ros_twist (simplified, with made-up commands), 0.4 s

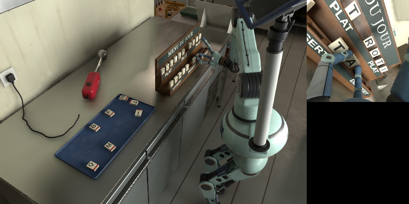R 285 -444 93, 97 -25 1, -22 -85 48, 99, tips 0 -24 147, 98 57 127, -30 19 147. Base. Camera 122 1044 971, 23 -71 -66, -95 -30 -1

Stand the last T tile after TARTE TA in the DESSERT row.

twist: {linear: {x: -0.018, y: 0.014, z: 0.006}, angular: {x: 0.04, y: 0.02, z: -0.02}}
gripper: {position: 0.099}
thumb: {thumb_x: 0.000, thumb_y: 0.000, thumb_z: 0.000}
index: {index_x: 0.000, index_y: 0.000, index_z: 0.000}
middle: {middle_x: 0.000, middle_y: 0.000, middle_z: 0.000}
cmd_vel: {linear: {x: 0.000, y: 0.000}, angular: {z: 0.000}}
